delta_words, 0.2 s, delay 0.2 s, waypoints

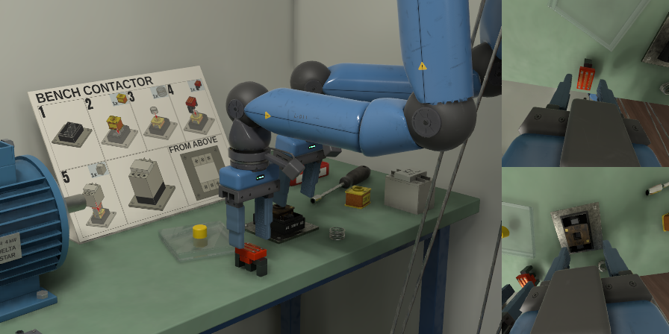R 79 483 1424, -12 98 14, 74 0 68, 64. L -4 495 1245, 0 100 0, 73 0 68, 50. Base. Camera 559, 0 29 96, 100 1 0

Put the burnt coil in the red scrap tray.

R left 29 down 21 away 13 tipaway 3 tipleft 3 close 24 L down 1 B500500500
